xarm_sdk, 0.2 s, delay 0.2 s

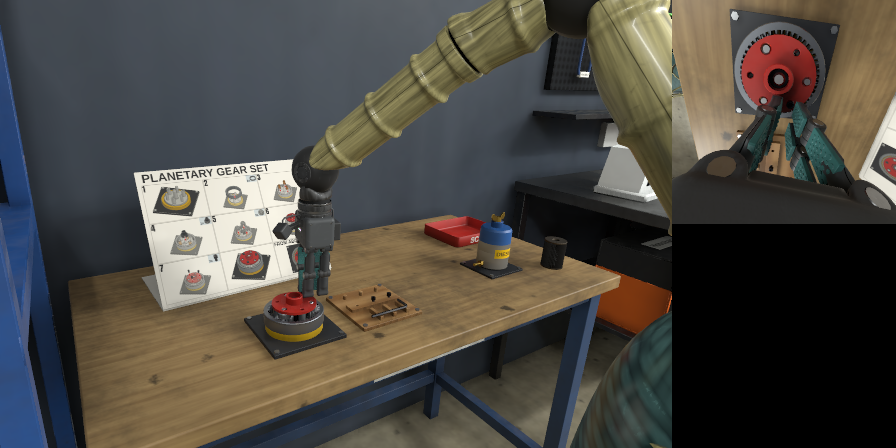R 751 -73 82, 0 1 -100, 97 -25 0, 16. Base. Camera 66 376 473, 77 -56 -31, -58 -81 3
arm.set_servo_cartesian([750.7, -72.9, 81.7, 180.0, -0.4, 75.5])
arm.set_gripper_position(122)
base.move(0.0, 0.0, 0.0)

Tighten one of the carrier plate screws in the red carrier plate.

arm.set_servo_cartesian([769.7, -72.2, 80.0, 180.1, -0.4, 127.2])
arm.set_gripper_position(106)
